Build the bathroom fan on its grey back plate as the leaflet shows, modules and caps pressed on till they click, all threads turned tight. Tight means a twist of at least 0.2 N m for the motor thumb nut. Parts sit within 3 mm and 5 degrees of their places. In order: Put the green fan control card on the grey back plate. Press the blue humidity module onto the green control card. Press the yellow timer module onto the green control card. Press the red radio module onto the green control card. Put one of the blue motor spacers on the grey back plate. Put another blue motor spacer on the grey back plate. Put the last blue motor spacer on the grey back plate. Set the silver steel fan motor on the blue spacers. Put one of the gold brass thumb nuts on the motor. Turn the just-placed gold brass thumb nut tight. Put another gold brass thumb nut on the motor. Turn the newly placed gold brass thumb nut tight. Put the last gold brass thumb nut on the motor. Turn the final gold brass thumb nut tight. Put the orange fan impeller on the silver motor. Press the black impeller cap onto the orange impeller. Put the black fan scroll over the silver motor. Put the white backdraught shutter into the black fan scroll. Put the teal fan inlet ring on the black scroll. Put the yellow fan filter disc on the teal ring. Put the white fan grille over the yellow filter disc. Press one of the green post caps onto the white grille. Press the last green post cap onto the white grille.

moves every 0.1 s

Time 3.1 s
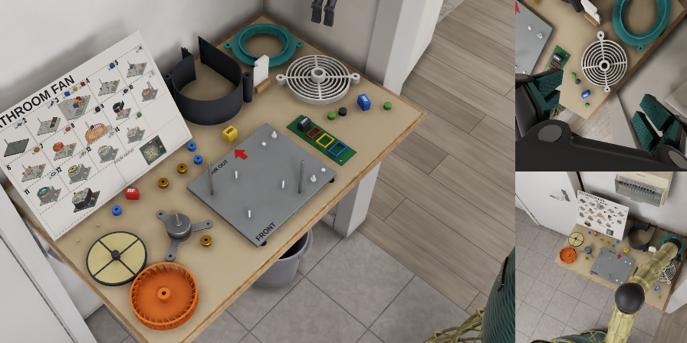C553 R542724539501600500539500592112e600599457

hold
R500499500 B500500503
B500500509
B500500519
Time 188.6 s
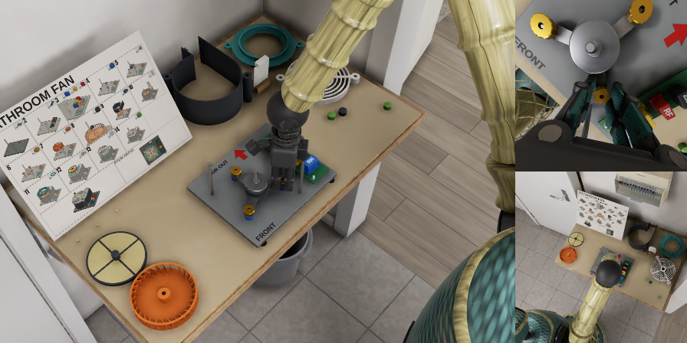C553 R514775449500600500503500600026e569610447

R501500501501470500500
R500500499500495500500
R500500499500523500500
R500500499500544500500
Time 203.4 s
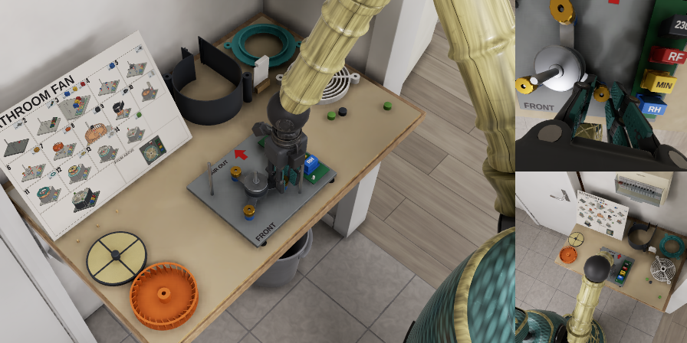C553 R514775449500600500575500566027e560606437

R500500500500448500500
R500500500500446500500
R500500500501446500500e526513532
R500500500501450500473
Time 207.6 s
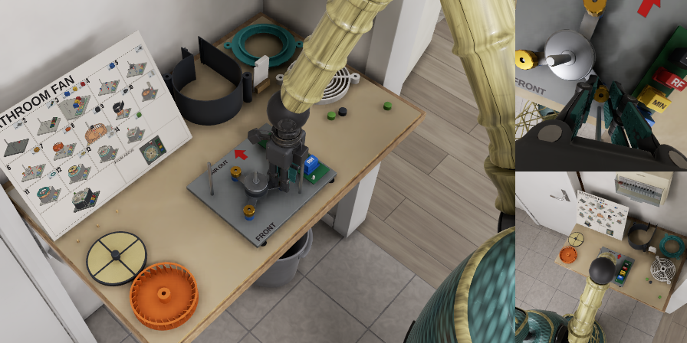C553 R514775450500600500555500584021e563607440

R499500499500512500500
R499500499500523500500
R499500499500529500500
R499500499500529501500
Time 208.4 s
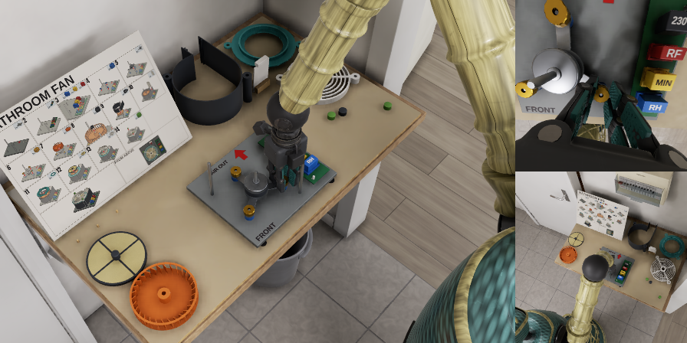C553 R514775450500600500583500556021e558606433

R499500499500507500500
R499500499500510500510
R499499499500508500505
R500498499500505500500
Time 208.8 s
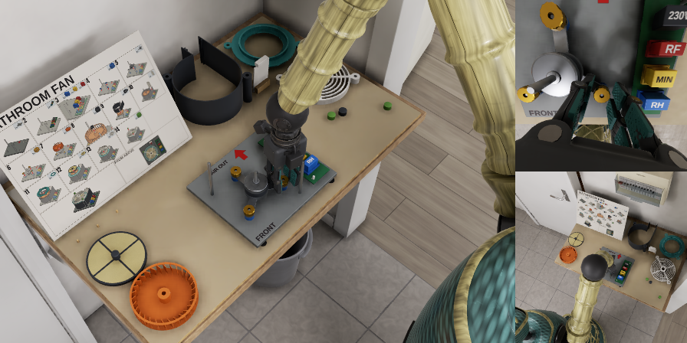C553 R514775450500600500587500549031e557606432

hold
R500497500
R500490500e510494501
R500481499e518489498
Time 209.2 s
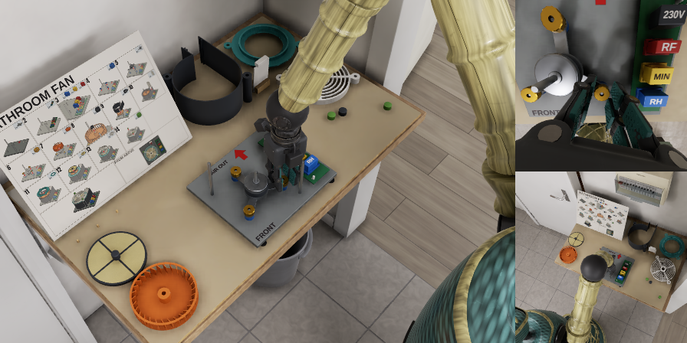C553 R514773450500600500588500548026e559604432

R501468499
R500457499
R499451499
R499451498500500500514
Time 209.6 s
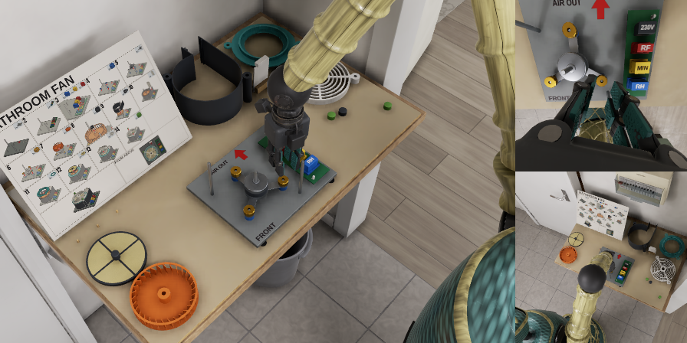C553 R514755449500600500588500547026e573595427

R495461494
R489475488500498500500
R480492479500497500500e494498492
R472505470500496500500
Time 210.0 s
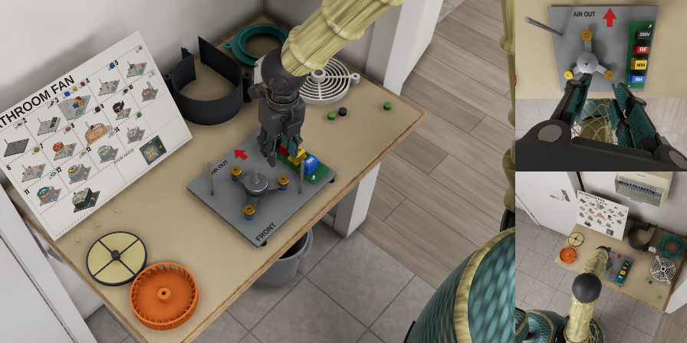C553 R509744444499600501587500550040e579590421

R468512464500495500500
R465514461500495500500
R464515460499495500500
R465515460499495500500
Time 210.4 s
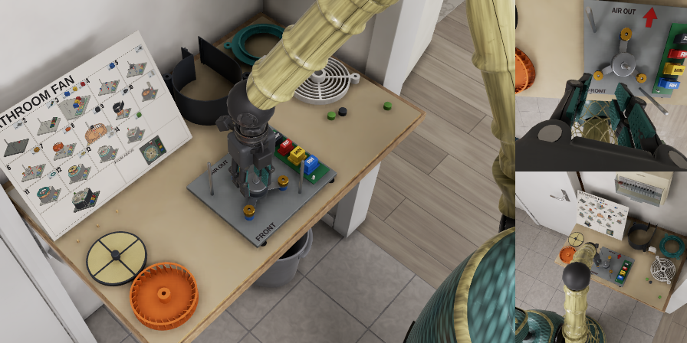C553 R494749428500600501583500556040e562593413

R465515461500495501500
R464515460500495501500e466514483
R464515460500495500500e468515485
R465515461499495500500e468516483
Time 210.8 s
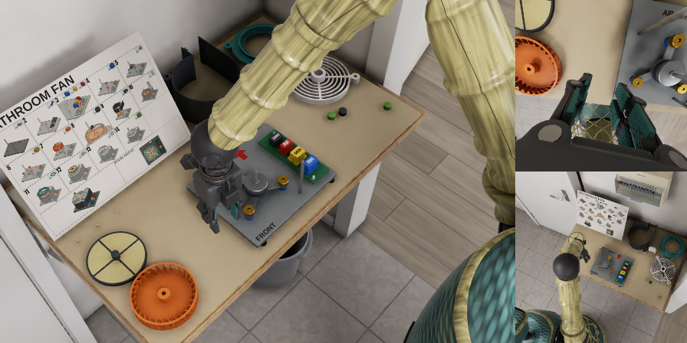C553 R479756410500600501578499562040e547599405

R465515461499495501500e469516481
R465515460500495501500e470517480
R465515460500495501500e470519480
R465515462500495501500
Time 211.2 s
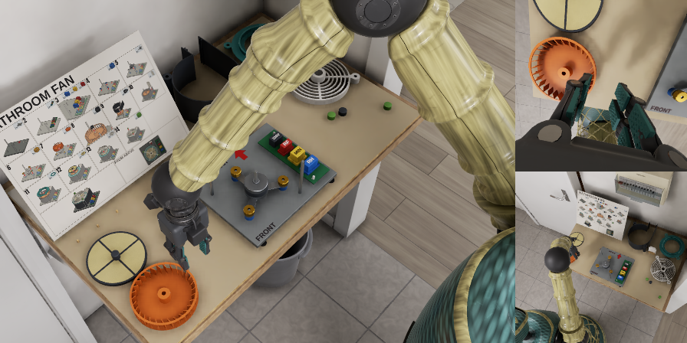C553 R463763393500600501573499568040e533607395

R468517465500495501500
R473519470499496501500
R482519481499497501500
R492517492
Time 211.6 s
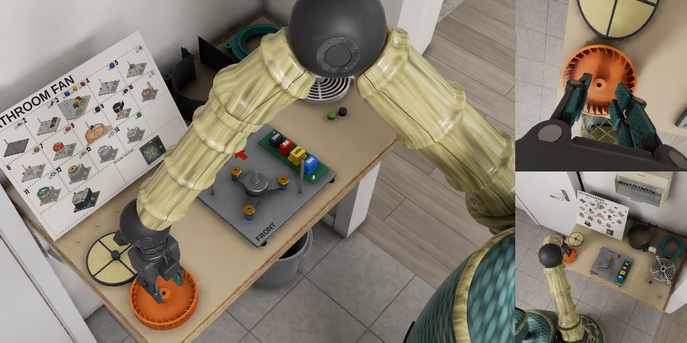C553 R451771380500600501569500572040e522615388

R498510498
hold
hold
hold
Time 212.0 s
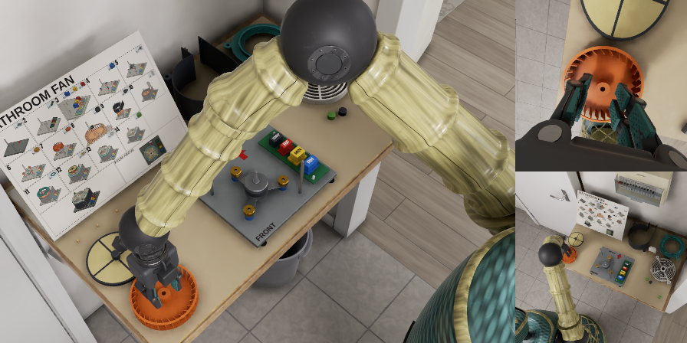C553 R451774380499600500569500572040e520617388

hold
hold
R500500501
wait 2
R501500500
R501500500
hold
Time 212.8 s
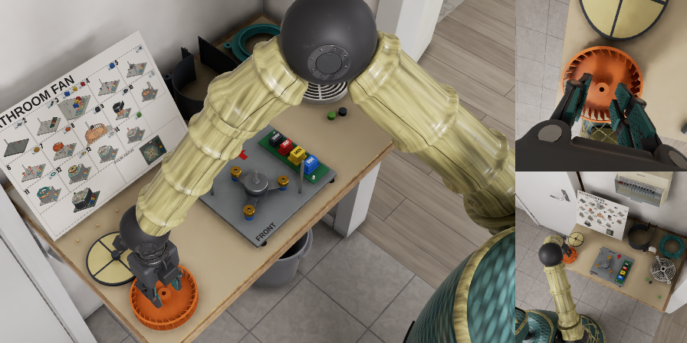C553 R451774380499600500569500572040e520617388

R500504500
R501512501500500499500
R501517501
R501519501
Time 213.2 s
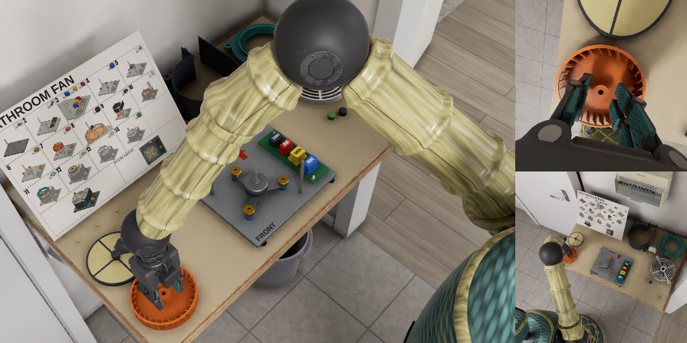C553 R451778380500600500569500572040e518620388

R500514500
R500507499
hold
hold
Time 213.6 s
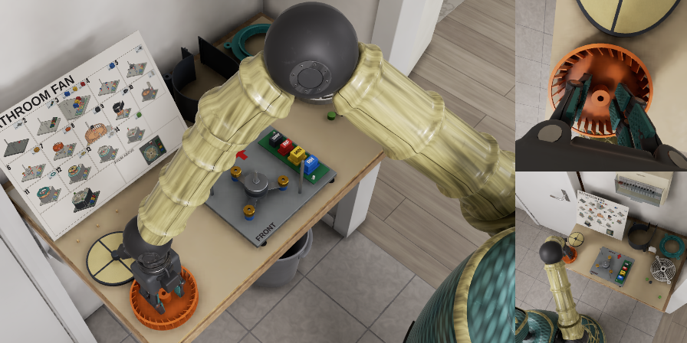C553 R451782380500600500569500572040e516623388

R500499500500500500460
hold
hold
hold
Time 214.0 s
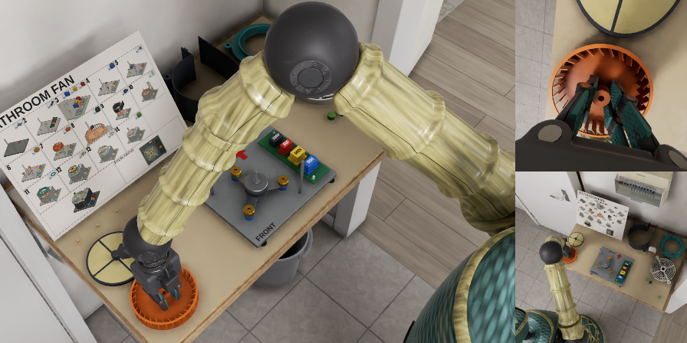C553 R451782380500600500569500572021e516623388

hold
hold
R500496500
R500489500
R503480503
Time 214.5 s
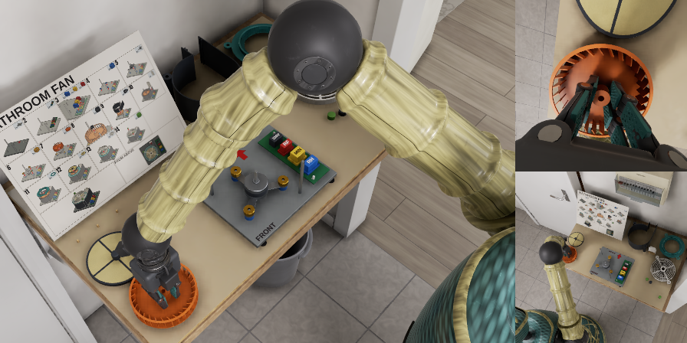C553 R451779380500600500569500573021e517621388

R507472509
R513469518
R521472527e527477522
R525474534e530478526
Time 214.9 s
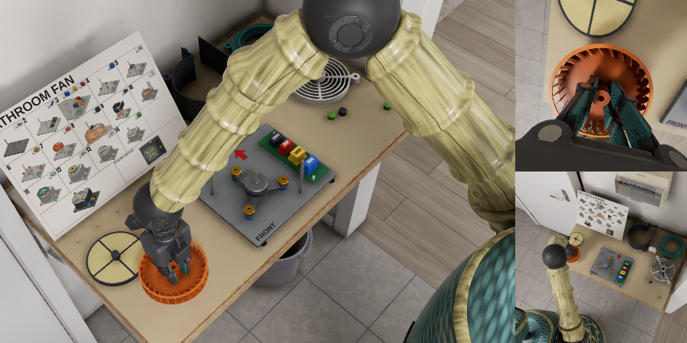C553 R458766390500600500569500572021e527612393

R526475536e531479526
R526476536e532481524
R526476536e533482523
R526475536e534482522
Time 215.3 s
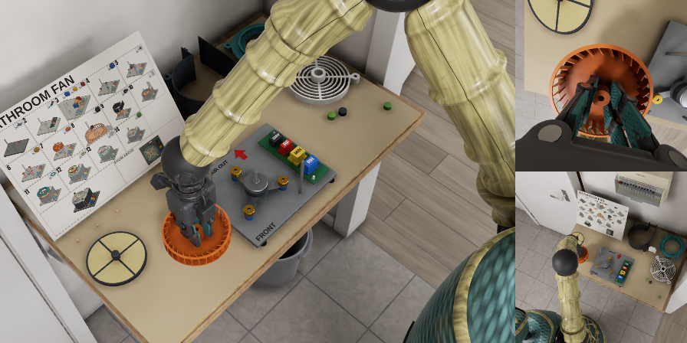C553 R470756406500600500569500573021e541603405

R526475536e535483521
R526476535e536485520
R526475536e537486519
R526477537e537488519
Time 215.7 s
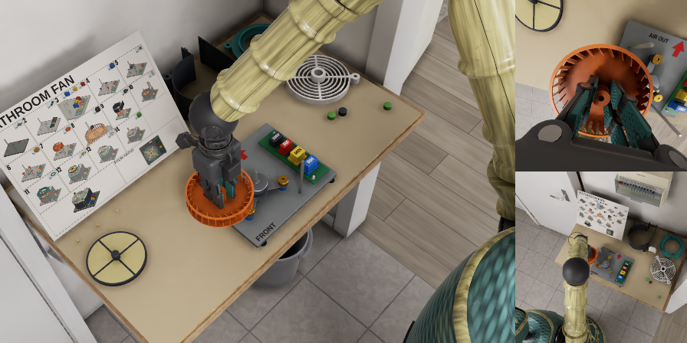C553 R481745422499600500569500572021e558596414

R527482538e535491520
R528491539e530495520
R528502539e523499521
R524514535501500500500
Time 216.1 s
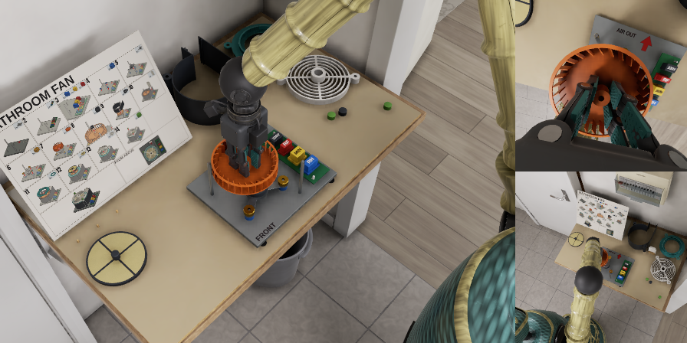C553 R494743438499600500569501572021e572594424

R518525527
R512527517
R506523508
R502514503
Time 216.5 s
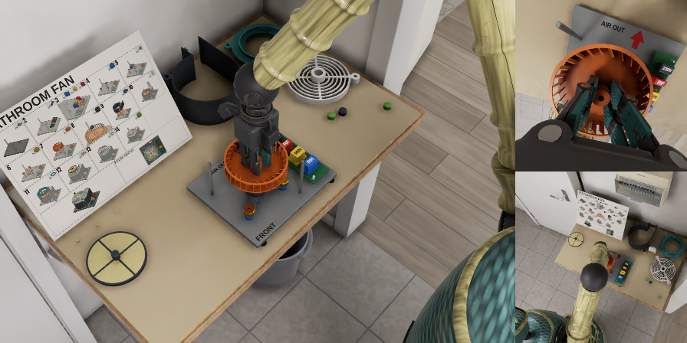C553 R498753445500600500569500572021e569598430

hold
hold
hold
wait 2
R499500499
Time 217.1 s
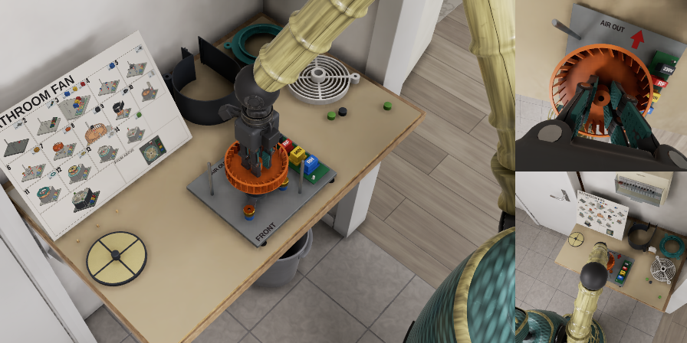C553 R498754445499600501569500572021e568599430

hold
hold
R500499499
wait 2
R500500500
